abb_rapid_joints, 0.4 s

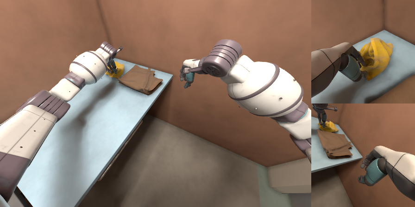R joints 79 47 -46 129 39 -88 51, 682 -134 1055, 18 3 -98, 97 17 18, 31, tips 22 32 154, 30 84 155, 6 83 154. L joints 88 33 -50 63 23 -82 84, 986 401 916, 18 -10 -98, -49 -87 0, 19, tips 22 -39 152, 30 -77 154, 6 -79 154. Torso joints 451. Base. Head 3 49. Camera 209 4 1405, 66 3 -75, 5 -100 0
T_ROB_R: MoveAbsJ [78.7,46.8,-46.0,128.5,39.1,-87.8,50.6], vmax, fine, tool0;
T_ROB_R: g_MoveTo 30.9;
T_ROB_R: Set_thumb [21.5,32.3,153.5];
T_ROB_R: Set_index [30.1,83.7,154.7];
T_ROB_R: Set_middle [5.8,83.5,154.5];
T_ROB_L: MoveAbsJ [88.0,33.1,-50.0,63.5,23.5,-81.8,83.8], vmax, fine, tool0;
T_ROB_L: g_MoveTo 19.2;
T_ROB_L: Set_thumb [21.6,-38.7,152.4];
T_ROB_L: Set_index [30.0,-77.2,153.7];
T_ROB_L: Set_middle [5.9,-79.4,154.2];
Set_torso [451.2];
Set_base [0.0,0.0,0.0];
Set_head [2.8,48.8];

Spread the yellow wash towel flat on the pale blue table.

T_ROB_R: MoveAbsJ [78.6,46.8,-46.1,128.5,39.0,-87.7,50.6], vmax, fine, tool0;
T_ROB_R: g_MoveTo 30.8;
T_ROB_R: Set_thumb [21.4,32.6,153.5];
T_ROB_R: Set_index [30.0,83.3,154.6];
T_ROB_R: Set_middle [5.8,83.6,154.6];
T_ROB_L: MoveAbsJ [87.0,32.6,-50.7,62.6,22.8,-80.7,85.7], vmax, fine, tool0;
T_ROB_L: g_MoveTo 22.5;
T_ROB_L: Set_thumb [21.6,-36.7,153.4];
T_ROB_L: Set_index [30.0,-79.2,154.7];
T_ROB_L: Set_middle [5.9,-80.4,154.2];
Set_base [0.0,0.1,0.0];
